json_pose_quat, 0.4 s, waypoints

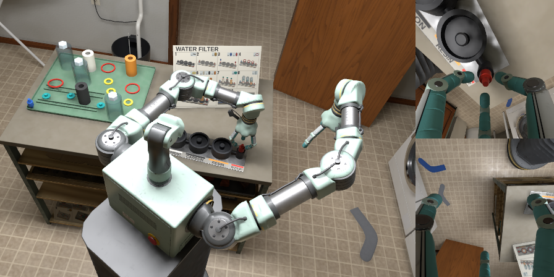R 600 -285 320, 0 0 -100, 0 100 0, 142, tips 0 -82 147, 71 41 147, -71 41 147. L 548 3 101, 0 1 -100, 91 40 0, 40, tips 0 28 146, 24 -14 146, -24 -14 147. Base. Camera -383 -388 1321, 54 33 -78, 61 -79 9
{"right": {"position": [0.600, -0.285, 0.320], "rotation": [0.001, 0.001, 1.000, 0.001], "gripper": 0.142, "thumb": [0.000, -0.082, 0.147], "index": [0.071, 0.041, 0.147], "middle": [-0.071, 0.041, 0.147]}, "left": {"position": [0.548, 0.003, 0.101], "rotation": [0.003, -0.546, -0.838, -0.002], "gripper": 0.040, "thumb": [0.000, 0.028, 0.146], "index": [0.024, -0.014, 0.146], "middle": [-0.024, -0.014, 0.147]}, "base": [0.000, 0.000, 0.000]}

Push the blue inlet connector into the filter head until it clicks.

{"right": {"position": [0.599, -0.284, 0.320]}, "left": {"position": [0.471, 0.148, 0.118], "rotation": [0.004, -0.546, -0.838, -0.002], "thumb": [0.000, 0.028, 0.147], "index": [0.025, -0.014, 0.147], "middle": [-0.024, -0.014, 0.146]}}
